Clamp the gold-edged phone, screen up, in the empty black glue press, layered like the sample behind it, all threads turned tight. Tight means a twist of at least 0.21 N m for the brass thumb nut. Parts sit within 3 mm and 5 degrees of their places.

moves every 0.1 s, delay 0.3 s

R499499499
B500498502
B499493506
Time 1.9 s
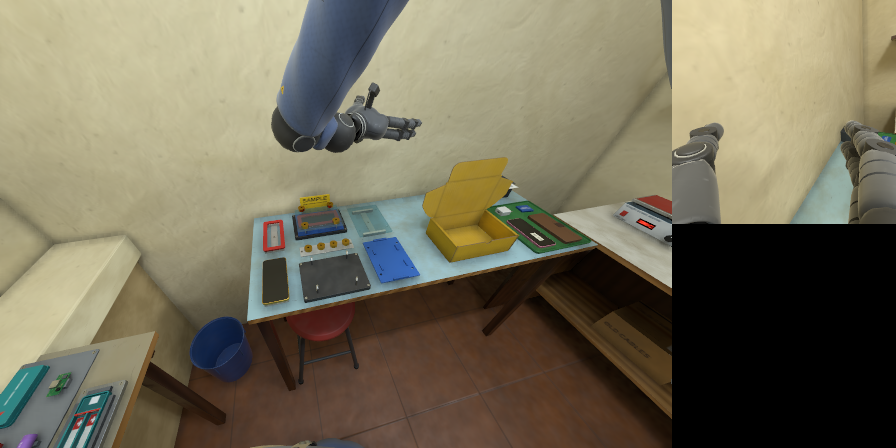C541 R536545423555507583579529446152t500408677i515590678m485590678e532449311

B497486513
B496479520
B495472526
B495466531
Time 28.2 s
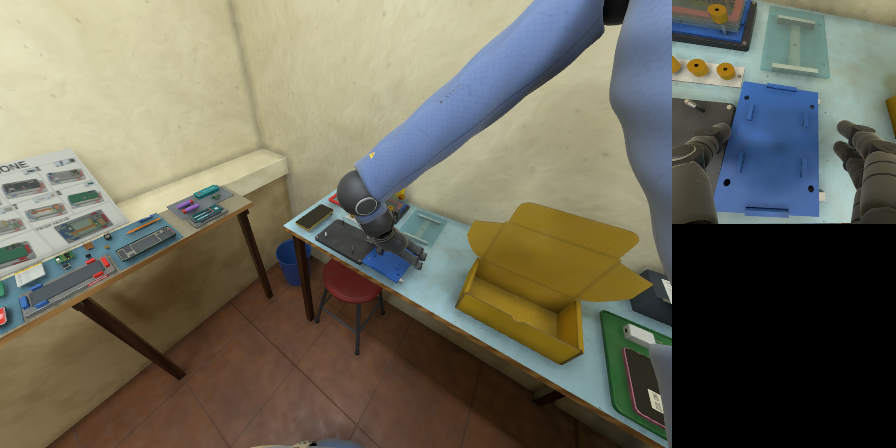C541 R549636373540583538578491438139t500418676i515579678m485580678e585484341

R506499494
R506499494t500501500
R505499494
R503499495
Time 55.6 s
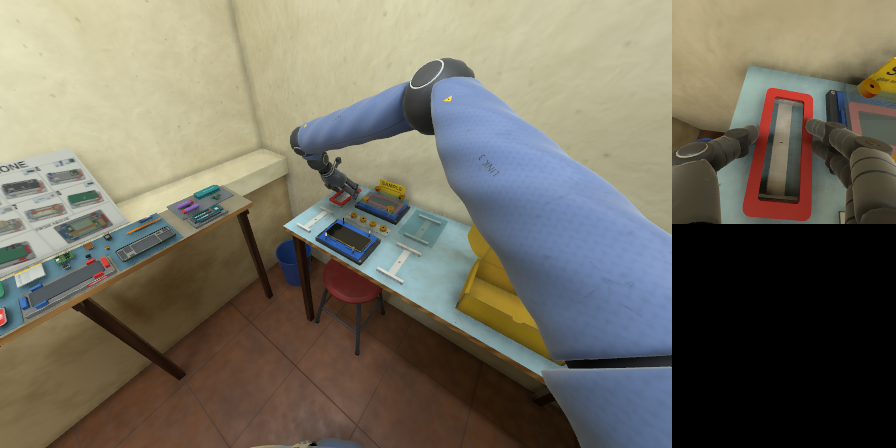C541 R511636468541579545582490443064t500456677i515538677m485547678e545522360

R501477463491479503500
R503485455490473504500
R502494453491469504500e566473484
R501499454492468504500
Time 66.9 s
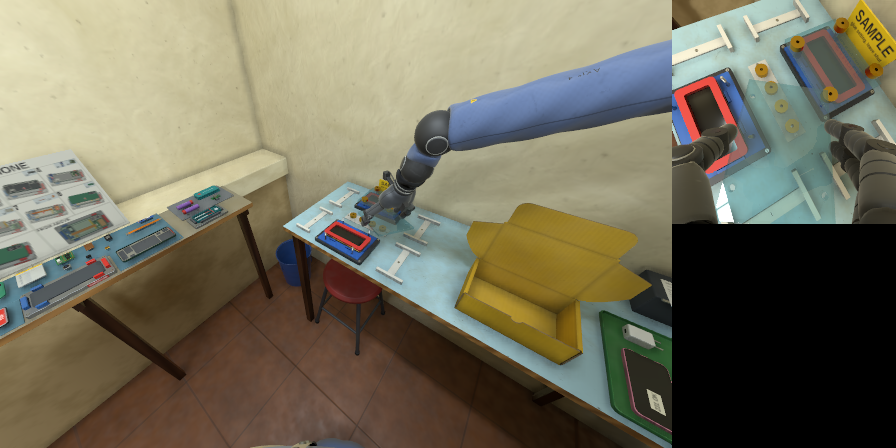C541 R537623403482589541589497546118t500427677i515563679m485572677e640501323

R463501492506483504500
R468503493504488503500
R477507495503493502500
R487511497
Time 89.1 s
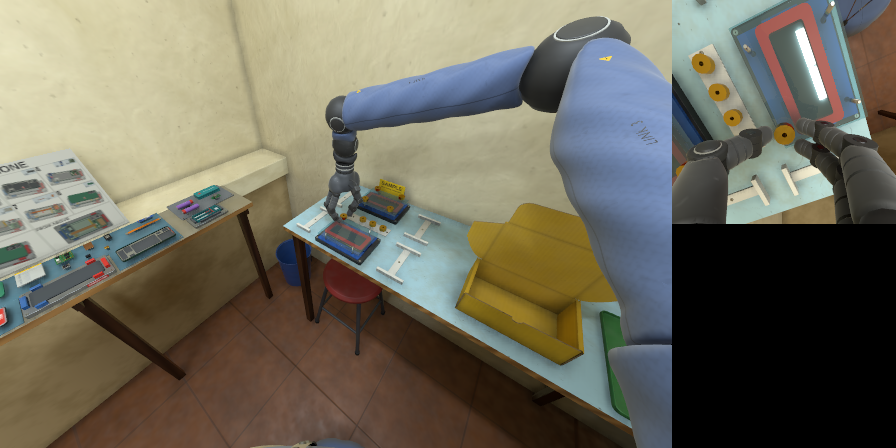C541 R507630417500600500419499441028t500474676i515525678m485525678e589509352

R498499500500449500500
R498498499500449500500
R498498499500449500500e486484495
R498498499500450500500
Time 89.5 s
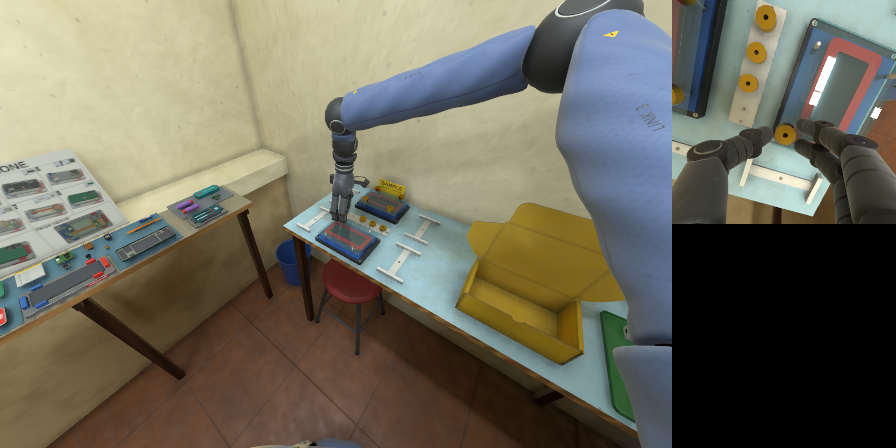C541 R507630417500600500481500402028t500474676i515525678m485525678e583501350

R499498499500450500500
R499499499500448501500e484483494
R499499498500448501500
R498498498500448500500
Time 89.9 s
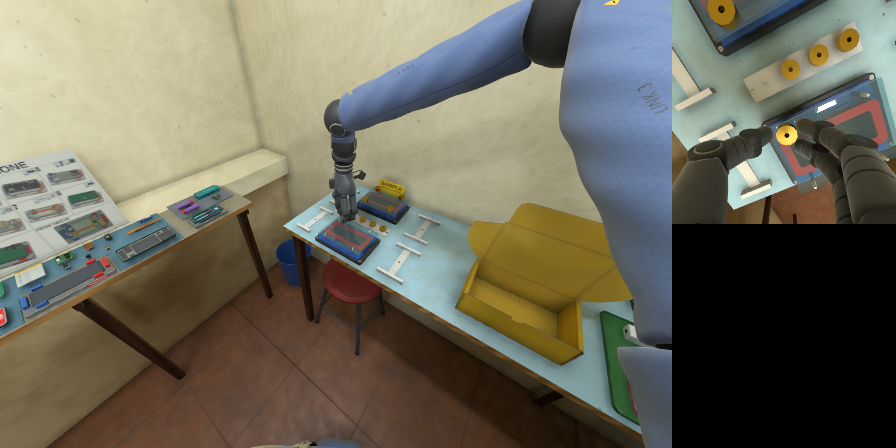C541 R506630417500600500555500416028t500474676i515525678m485525678e577493348

R498498498500447500500
R499498499500447500500
R500498499500446501500e478484491
R500499498500446501500t500501500i500499500m500498500
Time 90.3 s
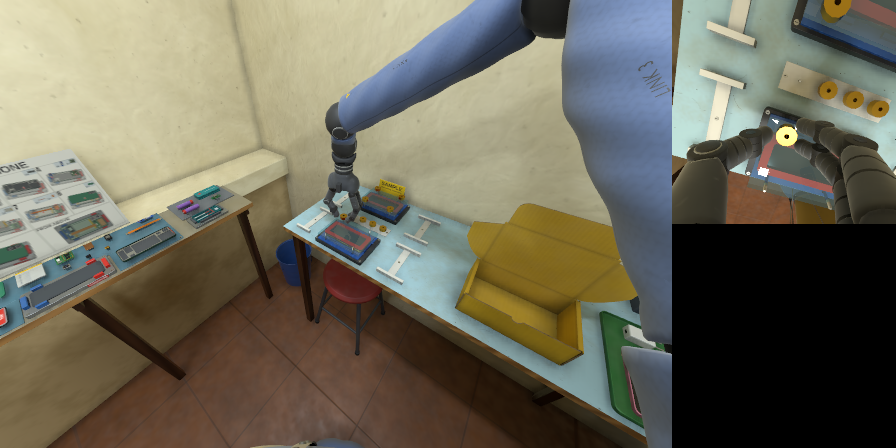C541 R506630416500600500598500481028t500474676i515525678m485525678e569485344

R499498498500449500500t500504500i500496500m500495500
R500498499500452500500m500495500
R500499499500459500500t500504500i500496500m500495500e491497498
R499499499500477500500t500504500i500496500m500500499
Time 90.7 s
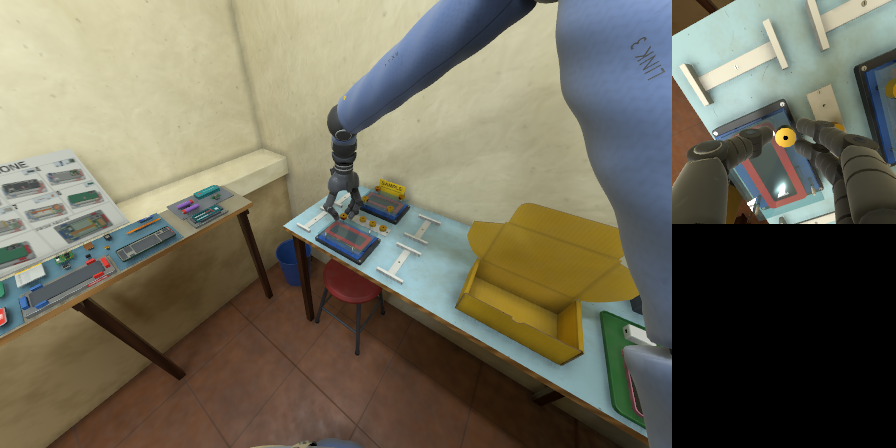C541 R506630416500600500581500559027t500474676i515525678m485524678e559477339

Rt500499500i500496500
Ri500496500m500501500
Ri500496500
Ri500495500m500501500
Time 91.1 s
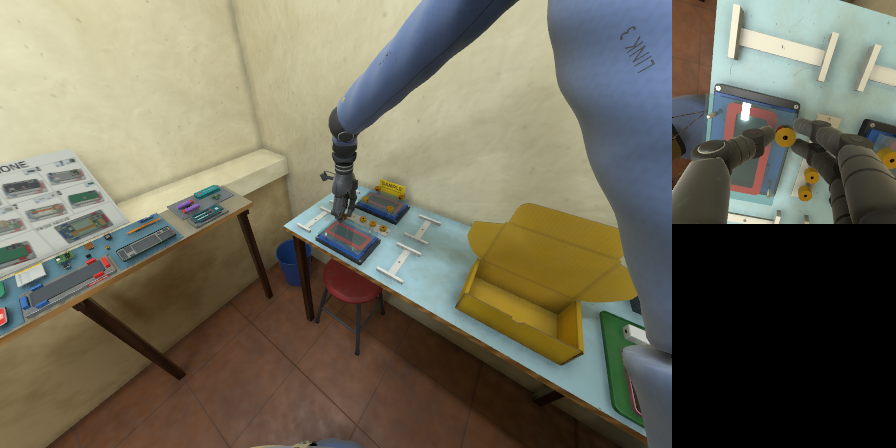C541 R507630416500600499545500589020t500478677i515520678m485521678e556475338

Rt500502500i500499500m500499500
R499499499501507500500t500504499i500499499m500498499
R499499499501528500500i500499499
R499499499500546500500t500504499i500497499m500497499
R499499500500552500500m500496499e528523514
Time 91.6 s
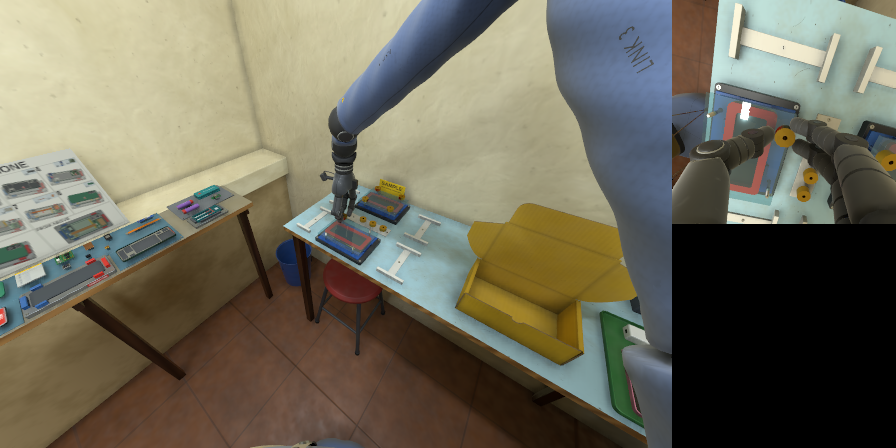C541 R506630416500600500549500587020t500477677i515517678m485522678e557475339

R499499500500553500500t500504499i500496499m500495499
R499499500500553500500t500504499m500495499
R498499499500552500500t500506498i500496498
R498499499500552499500m500495498
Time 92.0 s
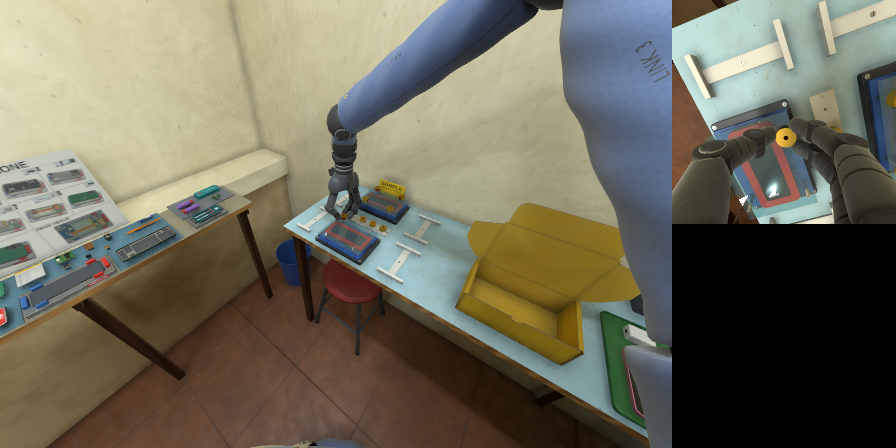C541 R506630416500600500595500531017t500479676i515516678m485520678e569483343

R499499499500552499500i500495498
R498499499500552500500
R499499499500552500500e513522509
R498499499500552500500
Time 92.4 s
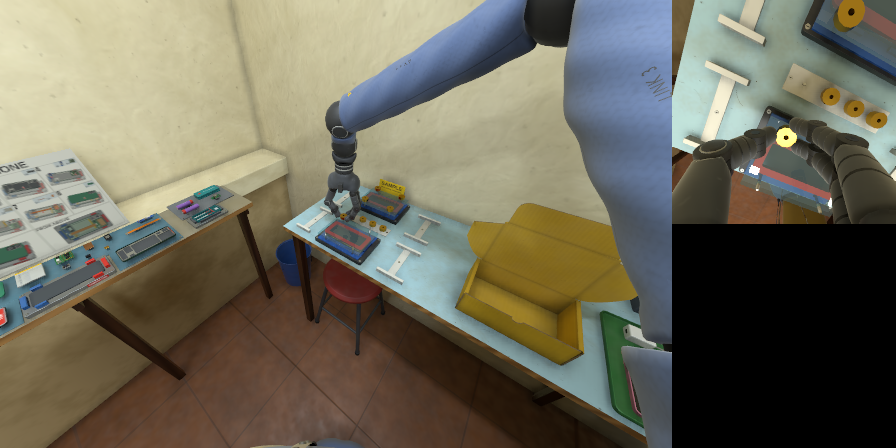C541 R507630417500600500589500454015t500480676i515516677m485520677e577492347

R498499499500551500500
R498499499500550500500
R498499499500550499500e506520507
R497499499500550500500
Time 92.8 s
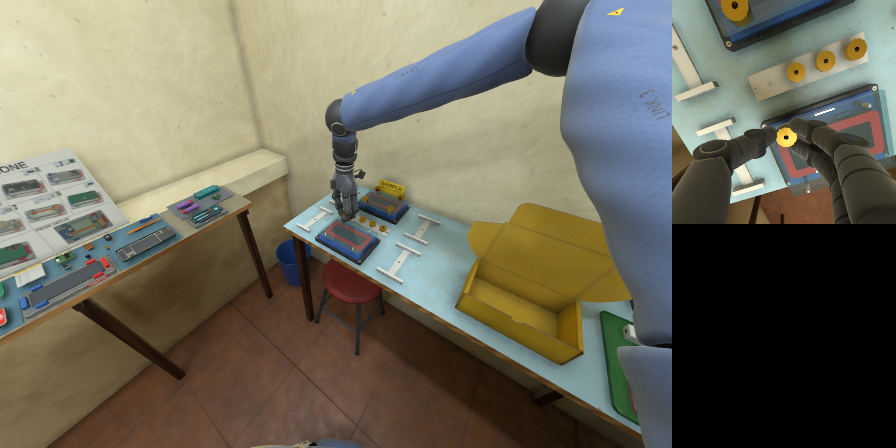C541 R507630417500600500530500405015t500480676i515516677m485520677e584501350

R497499499500550500500
R497499499500550500500e505519506
R497499499500549500500
R497499499500549500500
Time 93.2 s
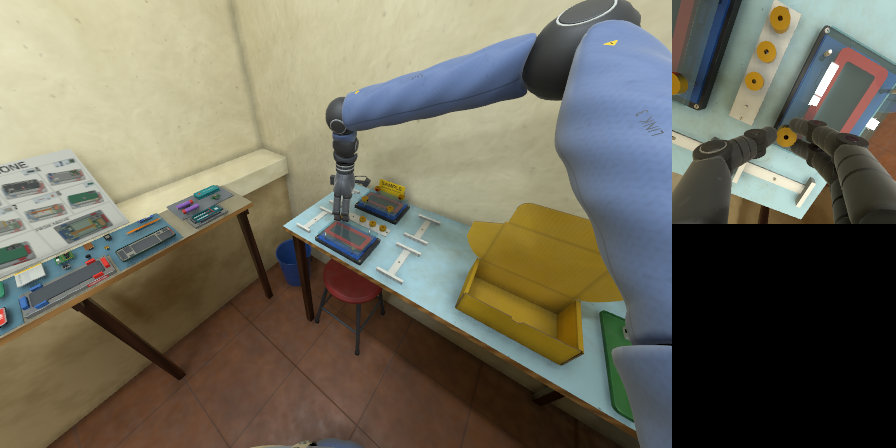C541 R507630417500600500455500410015t500480676i515516677m485520677e589509352

R497499499500550500500e503518505
R497499500500549499500
R497499500501548499500
R497499500501548500500e503516504
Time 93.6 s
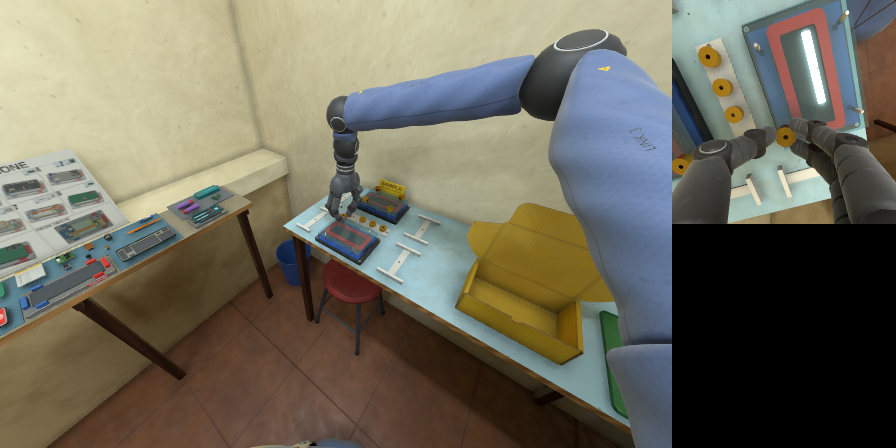C541 R507630416500600500406500465015t500480676i515516677m485519677e592516354

R498499500501548500500
R498499500500548500500
R498499500500548500500e502515503
R498500500501547500500
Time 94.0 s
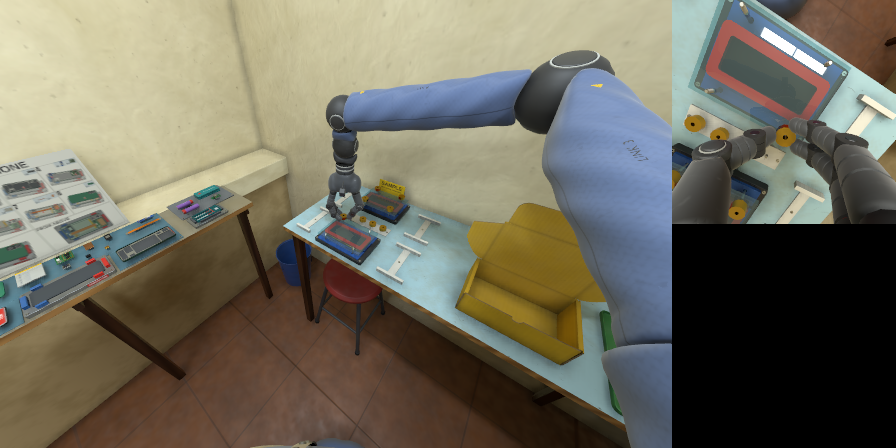C541 R507630416500600500407500537015t500479676i515515677m485519677e594523355

R498499500501545500500e500512503
R498499500500544500500e497504502
R498499500500537500500t500504499i500498500m500498500
R498499500501520499500t500501500i500499500m500499500e497497500
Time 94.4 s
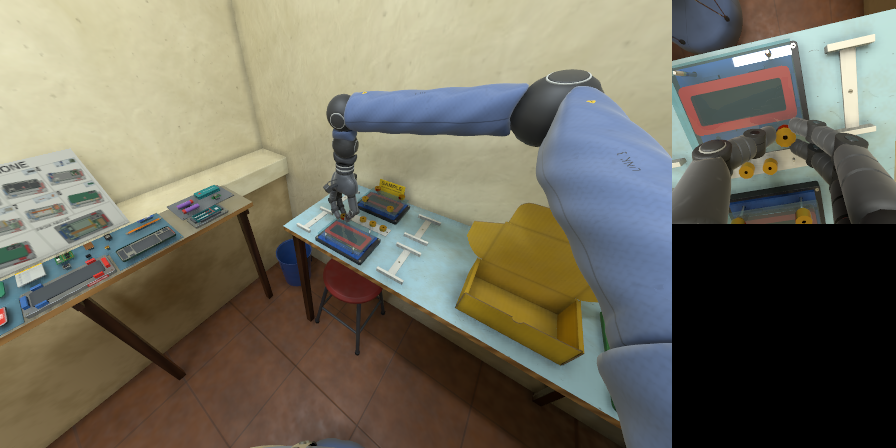C541 R507630416500600500454500589015t500479676i515515677m485519677e596528356

R499499500501504500500t500499500i500501500m500501500
R499499499500497500500t500498500i500503500m500503500e497495500
R499499500500490500500t500497500i500504500m500504500e496495500
R499498500500472500500t500497500
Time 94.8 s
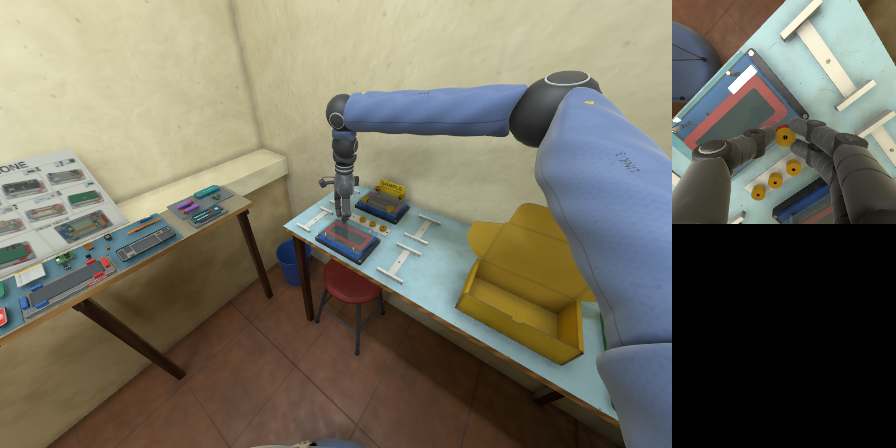C541 R507630416500600500487500599017t500478677i515516678m485519677e595527356

R499498499500457500500i500502500m500501500
R499498499500451500500i500505500e495487498
R499499500500451500500m500501500
R500498500500451500500i500504500e494486498
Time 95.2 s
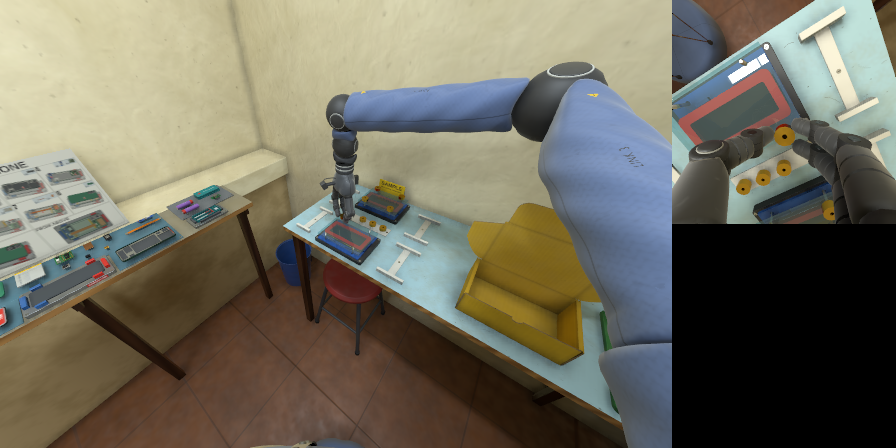C541 R507630416500600500451500587023t500475677i515519678m485523677e594523355

R500499500500451500500t500499500
R499499500500452500500e493486497
R499499500500451500500i500501500m500501501
R498498500500451500500
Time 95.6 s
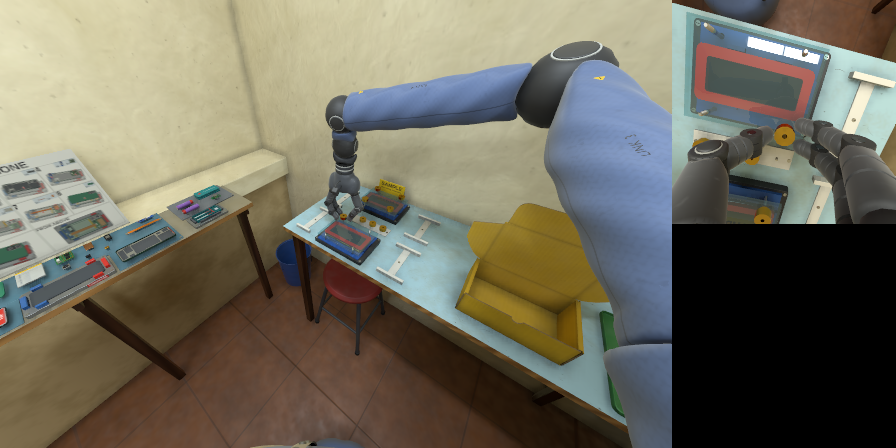C541 R507630416500600500405500530026t500475676i515524678m485523677e592517354

R498498500500451500500e492485497
R499499500500451500500
R499498500500451500500e490484496
R499499500500450500500
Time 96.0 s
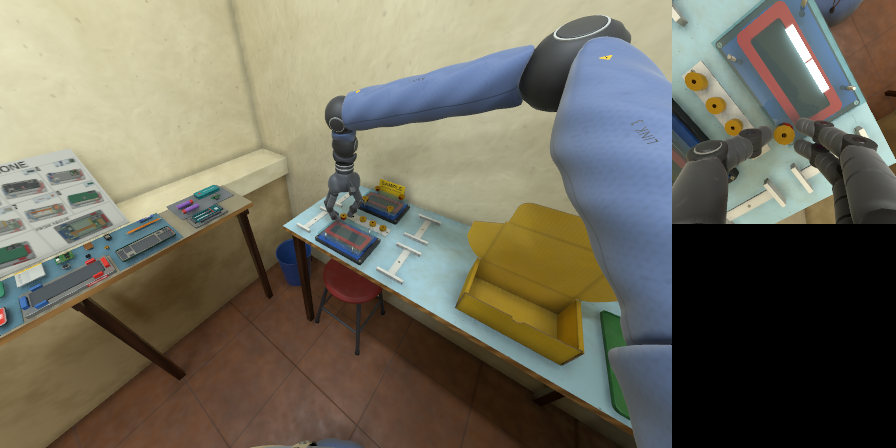C541 R507630417500600500409500458028t500474677i515524678m485525678e589510352

R498498500500449501500e488483495
R498498499500450501500
R498498499500449500500
R498498499500449500500
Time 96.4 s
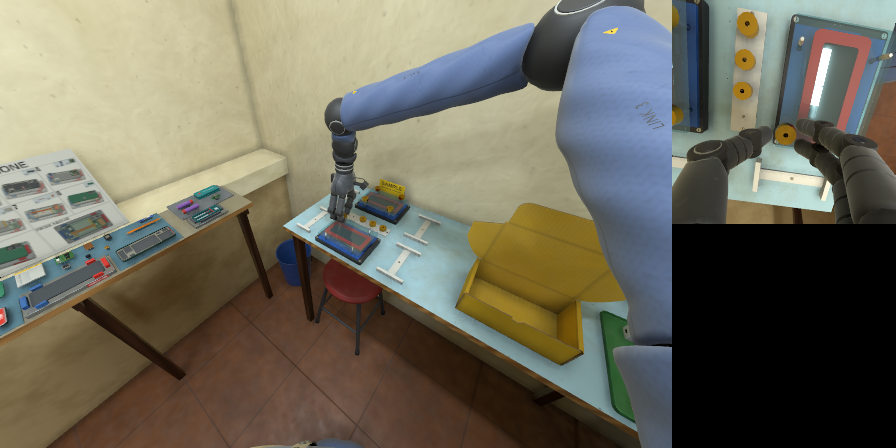C541 R507630417500600500464500407028t500474677i515525678m485525678e584501350

R498499499500449500500e484483495
R499498499500449500500
R498498498500448500500
R499499499500447501500e482484493
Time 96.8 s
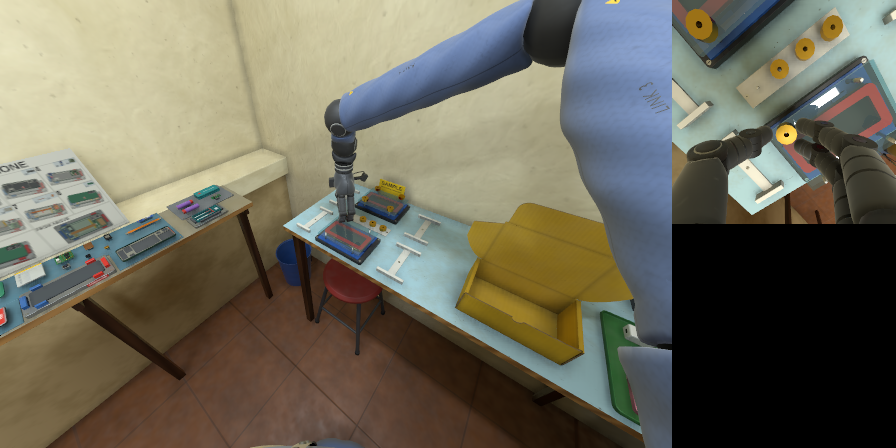C541 R506630417500600500540500408028t500474677i515525678m485525678e578493347

R499499499500447501500
R499498498501447500500
R499498498501447500500
R499499498500447500500
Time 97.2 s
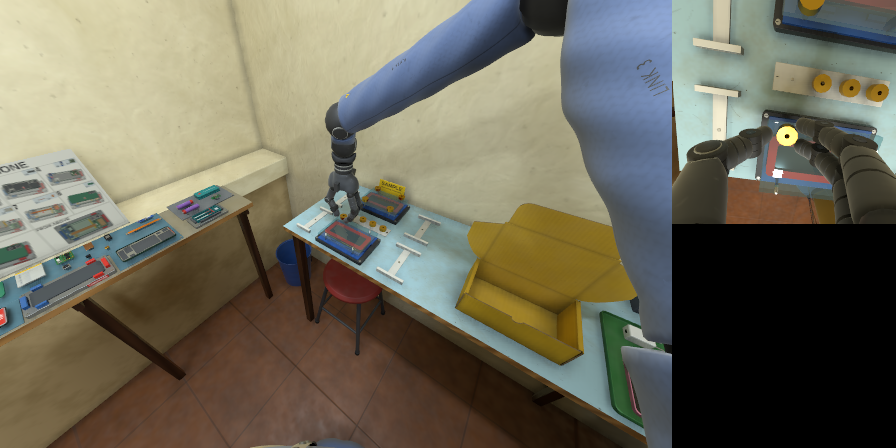C541 R506630417500600499594500465028t500474677i515525678m485525678e570485344

R499498499500449500500e476487492
R500498499500451500500
R499498499500453500500t500505500i500496500m500494500e488496497
R500499498500453500500e498502502
